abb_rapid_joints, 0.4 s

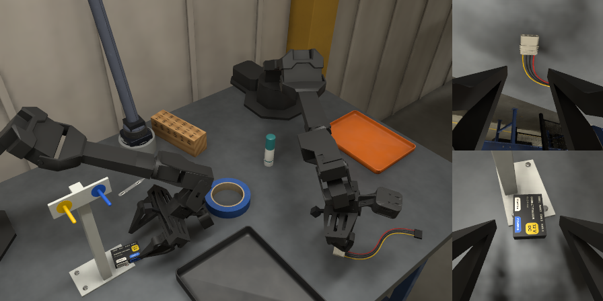R joints 56 48 63 -15 115 -23, 320 -164 43, -20 -72 -67, -97 22 5, 66. L joints 34 55 36 -18 84 67, 588 185 53, 24 20 -95, -54 84 4, 42. Camera 866 -344 777, -60 45 -66, 60 80 0
T_ROB_R: MoveAbsJ [56.5,47.8,63.0,-15.0,115.3,-22.9], vmax, fine, tool0;
T_ROB_R: g_MoveTo 66.0;
T_ROB_L: MoveAbsJ [34.2,55.0,35.8,-17.5,84.4,67.5], vmax, fine, tool0;
T_ROB_L: g_MoveTo 42.0;

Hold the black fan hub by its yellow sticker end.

T_ROB_R: MoveAbsJ [57.0,48.4,67.3,-16.4,110.9,-20.1], vmax, fine, tool0;
T_ROB_L: MoveAbsJ [33.9,55.0,41.5,-16.7,79.5,68.8], vmax, fine, tool0;
T_ROB_L: g_MoveTo 42.2;
